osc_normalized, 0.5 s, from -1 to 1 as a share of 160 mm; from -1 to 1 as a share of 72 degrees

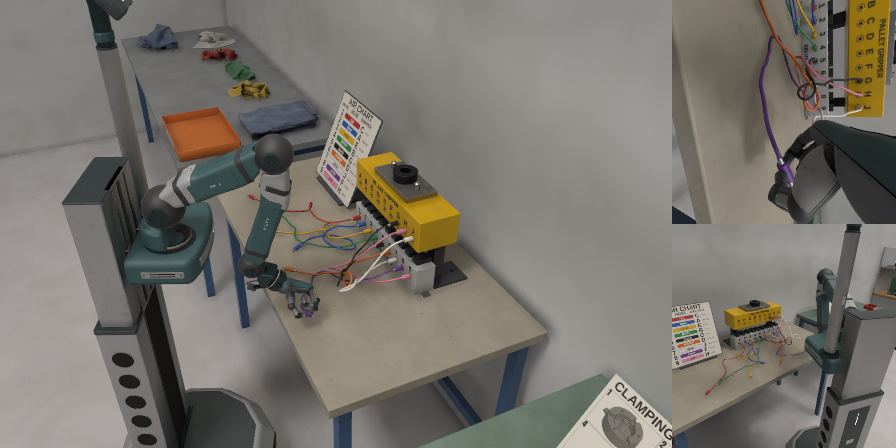R 434 -38 869, 37 -51 -78, 79 62 -4, 1, tips 18 35 106, 19 57 107, 6 45 63. Base. Camera 516 -1315 2060, 0 83 -56, 100 0 -1

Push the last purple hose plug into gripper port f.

[0.149, 0.095, 0.219, -0.069, 0.231, 0.127, 1.00, 0.000, 0.000, 0.000, 0.000, 0.000, 0.000, 0.000, 0.000, 0.000, 0.000, 0.000, 0.000]
